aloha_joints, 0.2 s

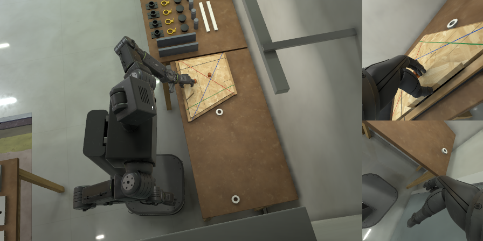R joints -60 4 -2 136 -1 -58 5, 129 -196 92, -32 0 -95, 95 0 -32, 81, tips 13 -10 103, 18 89 104, 3 90 105, -11 90 102, -24 88 86. L joints -51 60 -3 99 -37 -21 100, 263 475 53, 11 12 -99, -98 -16 -12, 39, tips 13 -13 105, 19 -64 106, 4 -65 106, -8 -36 47, -19 -35 43. Torso joints 928. Base. Camera 254 -398 1645, -2 38 -93, 100 -2 -3
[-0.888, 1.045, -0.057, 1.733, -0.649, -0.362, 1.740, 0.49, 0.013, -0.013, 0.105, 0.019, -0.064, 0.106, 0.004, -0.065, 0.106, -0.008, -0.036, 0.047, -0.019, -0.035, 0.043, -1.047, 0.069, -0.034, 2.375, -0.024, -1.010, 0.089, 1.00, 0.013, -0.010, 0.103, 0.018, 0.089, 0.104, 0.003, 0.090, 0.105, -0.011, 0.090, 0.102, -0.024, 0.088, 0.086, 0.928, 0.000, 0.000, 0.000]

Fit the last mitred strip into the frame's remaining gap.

[-0.865, 1.006, -0.057, 1.707, -0.676, -0.338, 1.743, 0.30, 0.015, -0.049, 0.093, 0.018, -0.044, 0.100, 0.004, -0.041, 0.096, -0.008, -0.036, 0.047, -0.018, -0.035, 0.042, -1.047, 0.069, -0.034, 2.375, -0.024, -1.010, 0.089, 1.00, 0.013, -0.010, 0.103, 0.018, 0.089, 0.104, 0.003, 0.090, 0.105, -0.011, 0.090, 0.102, -0.024, 0.088, 0.086, 0.928, 0.000, 0.000, 0.000]
